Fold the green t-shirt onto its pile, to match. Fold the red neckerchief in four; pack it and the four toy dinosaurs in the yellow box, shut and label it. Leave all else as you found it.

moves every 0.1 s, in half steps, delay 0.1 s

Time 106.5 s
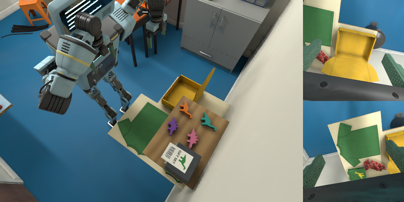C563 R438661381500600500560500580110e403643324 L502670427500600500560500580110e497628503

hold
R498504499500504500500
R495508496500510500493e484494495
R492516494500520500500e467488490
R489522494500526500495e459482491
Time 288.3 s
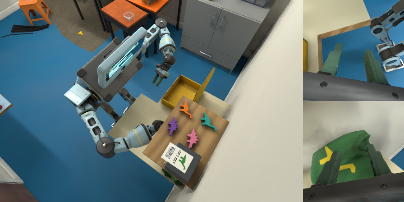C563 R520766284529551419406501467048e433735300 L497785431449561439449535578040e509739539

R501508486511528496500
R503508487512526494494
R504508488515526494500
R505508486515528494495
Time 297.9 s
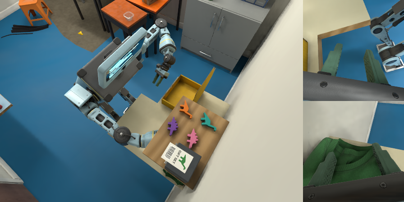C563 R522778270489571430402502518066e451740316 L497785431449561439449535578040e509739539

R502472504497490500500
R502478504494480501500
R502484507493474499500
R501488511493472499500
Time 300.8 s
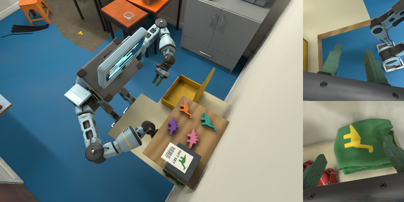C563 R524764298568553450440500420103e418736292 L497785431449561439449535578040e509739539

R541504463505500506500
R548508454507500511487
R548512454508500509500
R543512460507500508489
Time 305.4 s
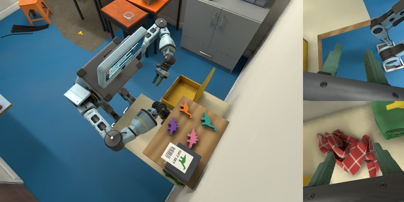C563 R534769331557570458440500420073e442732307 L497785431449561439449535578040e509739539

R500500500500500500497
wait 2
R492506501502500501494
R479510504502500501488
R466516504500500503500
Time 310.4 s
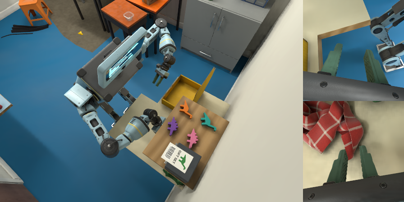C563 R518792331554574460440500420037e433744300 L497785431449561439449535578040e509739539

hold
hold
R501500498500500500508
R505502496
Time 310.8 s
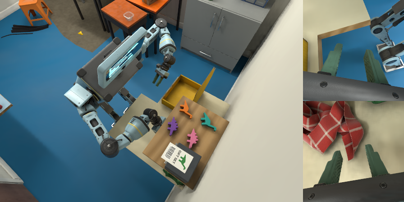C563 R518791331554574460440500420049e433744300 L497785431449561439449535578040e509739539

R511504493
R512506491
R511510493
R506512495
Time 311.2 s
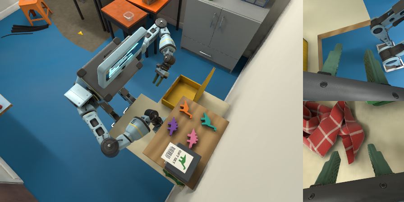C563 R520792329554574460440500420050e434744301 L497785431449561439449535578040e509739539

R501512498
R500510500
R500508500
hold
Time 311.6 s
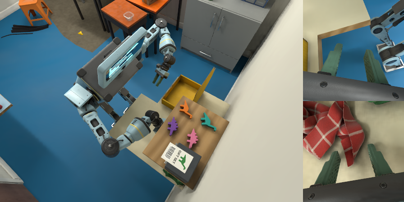C563 R521795329554574460440500420050e434746301 L497785431449561439449535578040e509739539

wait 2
R500502500
R503504500
R504504498
R504504498
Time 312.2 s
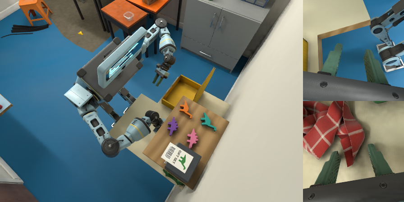C563 R521795329554574460440500420051e434746301 L497785431449561439449535578040e509739539

R502506497
hold
hold
R502504497500500500494
R502502497500500500489
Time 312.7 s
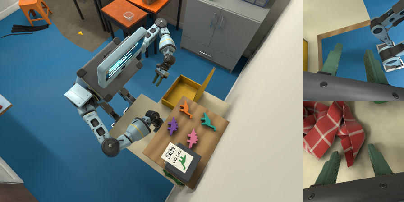C563 R521795329553574459440499420046e434746301 L497785431449561439449535578040e509739539

hold
R503502500501498498494
hold
R500502500500500500500
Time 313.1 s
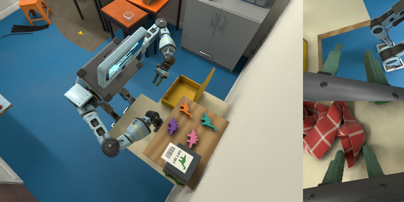C563 R521795329554574460441500420034e434746301 L497785431449561439449535578040e509739539

hold
R500502500500500500494
hold
hold
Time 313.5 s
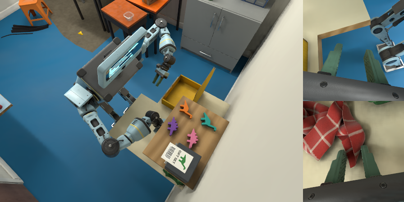C563 R521795328554574460440500420028e434746301 L497785431449561439449535578040e509739539

hold
R502502501502500501493
hold
hold
hold
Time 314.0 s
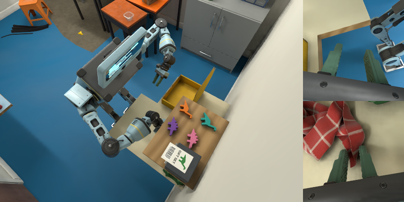C563 R521795329553575460440500420022e434746301 L497785431449561439449535578040e509739539

R502502501501500498494
hold
R501502498500500500500
hold
R501502498500500500495
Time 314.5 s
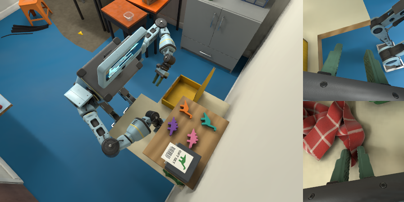C563 R521795329554574460440500420016e434746301 L497785431449561439449535578040e509739539

hold
hold
hold
R502502501500500500496
hold
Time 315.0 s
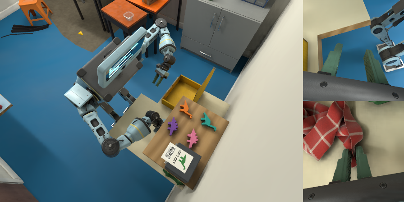C563 R521795329554574460440500420009e434746301 L497785431449561439449535578040e509739539

hold
R500502500500500500503
R500502500500500500495
hold
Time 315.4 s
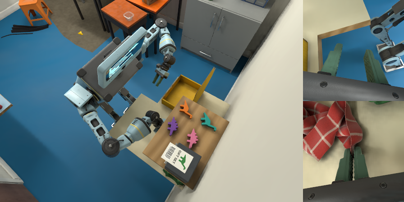C563 R521795329554574459440500420002e434746301 L497785431449561439449535578040e509739539

hold
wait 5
R497490500503500502500
R492476504505500506500
R485464506507498508500
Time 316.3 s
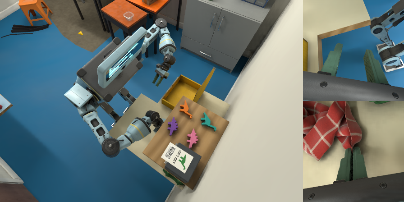C563 R521794329553575461440500420002e434744301 L497785431449561439449535578040e509739539

R477462510505498509500
R467466513505496509500
R457472512505494509500
R449476511507492508500
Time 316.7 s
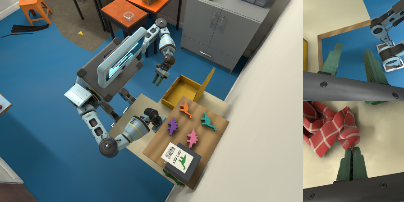C563 R515786331548580465442500418002e431740298 L497785431449561439449535578040e509739539

R443482511505492506500e464482477
R441488510504494508500
R441494510504494508500
R444496510504494508500
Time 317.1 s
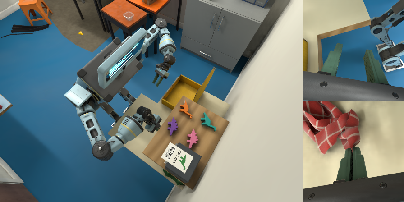C563 R501783334546584472447500415002e423737294 L497785431449561439449535578040e508739539

R444498507504494508500
R444500507504496508500
R444500507504496508500
R444500507504494508500
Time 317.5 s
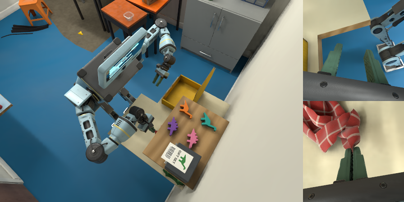C563 R490782336542587475450500413002e416737291 L497785431449561439449535578040e509739539

R444500504505494506500
R442502503505496506500
R444502504504496508500
R455502503502496507500
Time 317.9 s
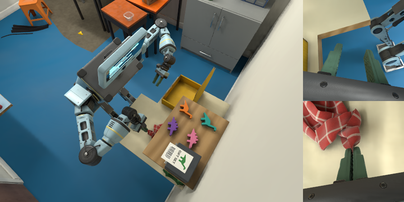C563 R478782337539590480454500411002e407737288 L497785431449561439449535578040e509739539

R467500500502498504500e474492495
R483500499
R494500501
R499502502500498503500
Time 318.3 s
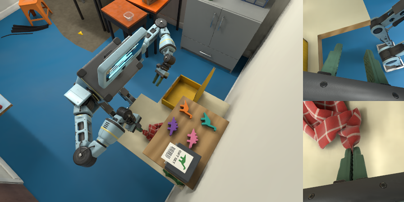C563 R472782337537591481455500411002e403736287 L497785431449561439449535578040e509739539

hold
R503500500500500500500
hold
L500498500
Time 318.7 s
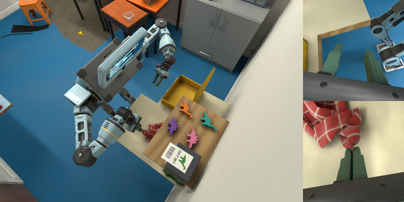C563 R472782337536591482455500411002e404736287 L497785431449561439449535578040e509739539

L500496500e500494500
L500492500e500486500
R500502500e497496500 L500488500e501478498
Re496496499 L500482500e500476500
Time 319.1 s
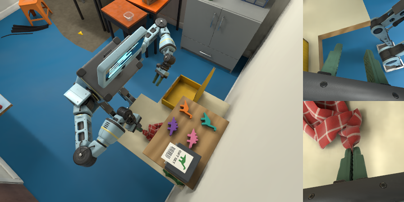C563 R472782337536591482455500411002e403735287 L497783431449561439449536578040e509736539

Re494490501 L500478500e500474500
Re495486504 L500474500e500470500
Re495486504 L500472500e500466500
Re494484501 L500470500e498466499
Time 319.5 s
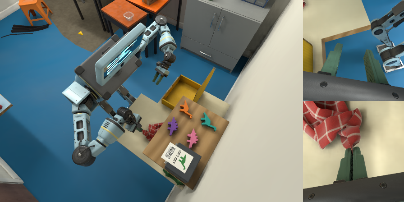C563 R472782337536591482455500411002e402732288 L497778431449561439449535578040e509730539

R500502500e495484504 L500466500e500464500
Re495482504 L500462500e500462500
Re494480505 L500458500e500458500
Re494480505 L500458500e500458500
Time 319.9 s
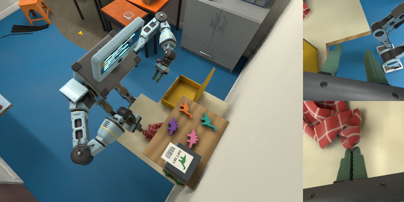C563 R472783337536591482455500411002e402728289 L497770431449561439449535578040e509721539

Re495478506 L500456500e500458500
Re495478506 L500456500e500458500
Re495476506 L500456500e500456500
Re495476506 L500456500e499456502
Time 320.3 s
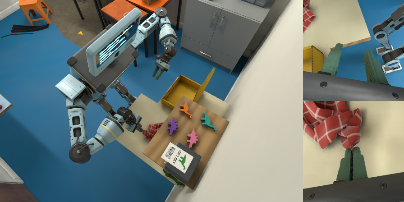C563 R472783337536591482455500411002e401723290 L497760431449561439449535578040e509712539

Re497476508 L500456500498500499500e499458502
Re497474508 L500458500e499460502
Re498474509 L500458500e500460500
R502500501e498476509 L500460500e500462500
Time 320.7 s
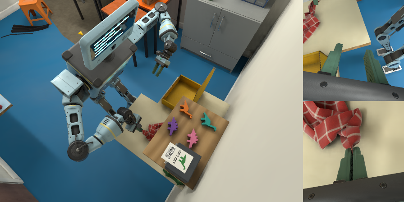C563 R472783337536591482455500411002e400718292 L497750431449561439449536578040e508703539

Re498476509 L500464500e500466500
R500498500e497476508 L500466500e500468500
Re497478508 L500470500e500470500
R500498500501500498500e497480508 L500472500e500474500
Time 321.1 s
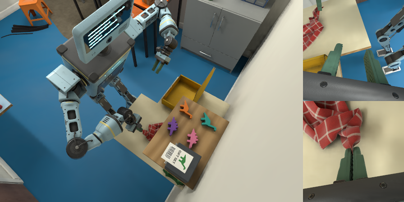C563 R472783337536591482455500411002e400713294 L497742431449561439449536578040e508696539

Re497482508 L500476500e500480500
Re499486507 L500482500e500484500
Re501488506 L500486500e500486500
R500498500 L500490500502500501500e500492500
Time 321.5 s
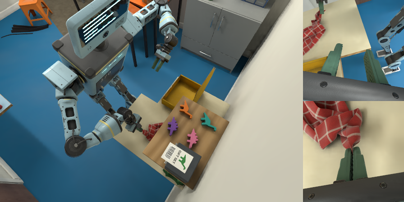C563 R472783337537591482455500411002e399709295 L497738431449561439449536578040e508692539

R500496500 L500494500
hold
hold
hold
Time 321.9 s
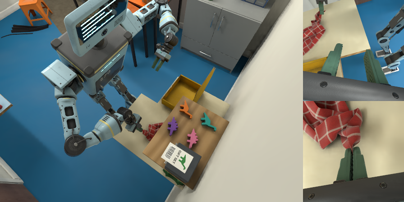C563 R472783337537591482455500411002e399709296 L497738431449561439449535578040e508692539

hold
R507486501498500499500 L504500488498496503500
R513472500498500496500 L508500473495490506505
R519456502496500495500 L512502459493482512500
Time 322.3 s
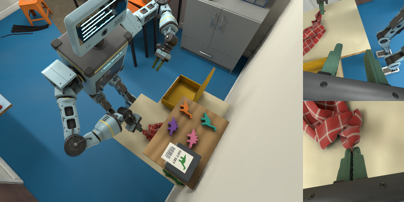C563 R473781337537591481455500411002e400708295 L498738429449559437446535577040e509693538

R523444500495500494500 L515502448491478515500
R526436500496500492500 L515504445489476517500
R522436502496500492500 L513506444489476517500
R519436502496500492500 L510506445489476517500
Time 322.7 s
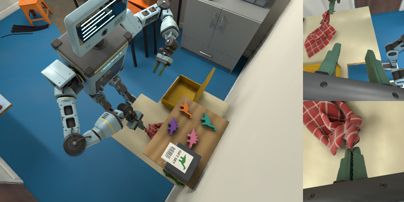C563 R477768337542588479455500411002e402702295 L501739418454549426431533564045e513700533

R519436502496498492500 L508506448489478517500
R519436502495496491500 L505508448492482519500
R516436502495496491500 L502510448494484521500
R516434499496496489500 L502512448493484522500
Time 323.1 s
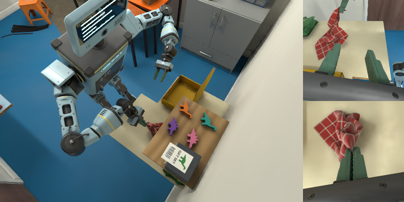C563 R482753338549584476457500410002e403696295 L502741405461536416417525550045e517709527

R514434501496496489500 L501514450493484522500
R513434503496496489500 L499516449493484522500
R513434503495494491500e497462500 L496516449494484521500
R512434501495494491500 L495518451496484522500
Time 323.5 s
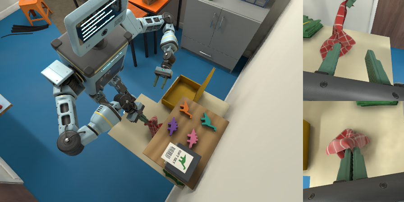C563 R485738338556579476460500408002e402689295 L502745393466526410408512538045e519719519

R512434501496496489500 L496518454494486521500
R507448501496496492500 L494518462494488518500
R504460501498496493500 L495512474496490512500
R502480501498498496500 L498506486
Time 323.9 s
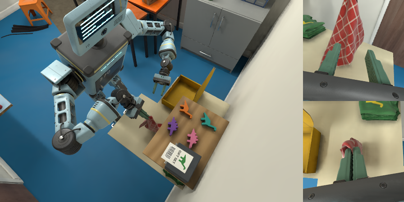C563 R487727338561575475463500407002e401684295 L501748385471518406405502530045e519726513

R500494500 L501500496500498503500
L500500500
hold
hold
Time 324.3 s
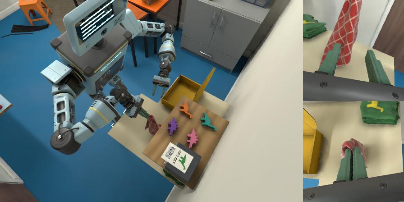C563 R487726338562574475463500407002e401683295 L500749384472518406404500528045e519726512

hold
hold
hold
hold
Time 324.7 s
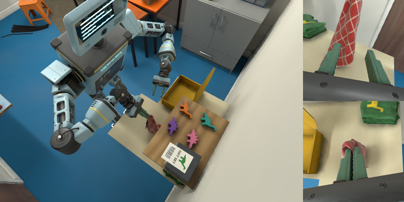C563 R487726338562574475463500407002e401683295 L500749384472518406404500528045e519726512

hold
hold
hold
hold
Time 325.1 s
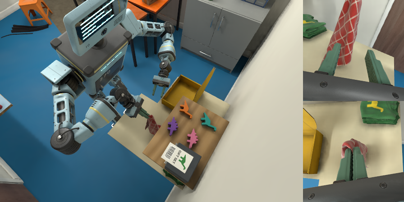C563 R487726338562574475463500407002e401683295 L500749384472518406404500528045e519726512

hold
hold
hold
hold
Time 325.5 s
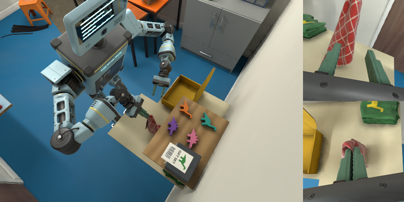C563 R487726338562574475463500407002e401683295 L500749384472518406404500528045e519726512

hold
hold
hold
R502500501504506498500 L498500499500498500500
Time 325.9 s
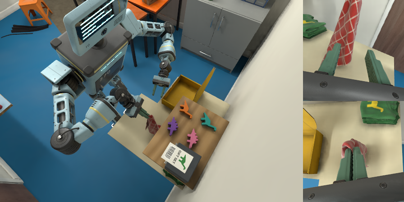C563 R487726338562574475463500407002e401683295 L500749384472518406404500528045e519726512

R503498502508514499500 L494502498500496500503
R503496502514520498500 L491504495503492500500
R504496505517526498500 L492506497504488501500
R504498505518528496500 L491504498503488502500
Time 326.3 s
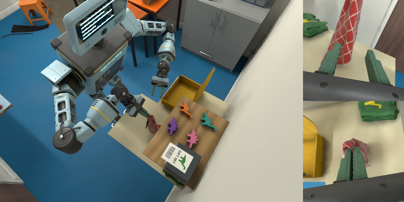C563 R487725339560576473450509414002e404684296 L499749383478519404403500523045e524719509

R504498505518528496500 L490508500504486501503e535444469
R505496506518528496500 L490508500506486499503e529454466
R505496504520530498500 L494510501506488499494e518470473
R505496504520530498500 L493510499504488501500
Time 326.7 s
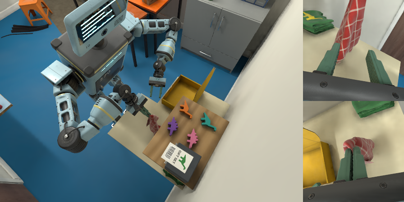C563 R488724340556578471433522429002e409685297 L497751383487522403401499513042e530710503

R505498506518528496500 L490510497504488501500
R505496506518528496500 L490508497504488501500
R502498507518528496500e514498505 L491508498504486501500
R504498505518528496500 L490508500506486499500
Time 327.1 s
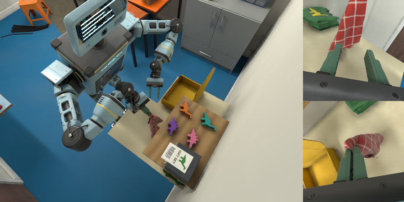C563 R489724341551581471420532449002e412686298 L495752383497524403400498503042e532709498

R504496505518528496500 L488508499506488499503
R504496505520530498500 L491508498503488500500
R505496506520530498500 L491508498503488500494
R505496506518528496500 L490508500504488501500
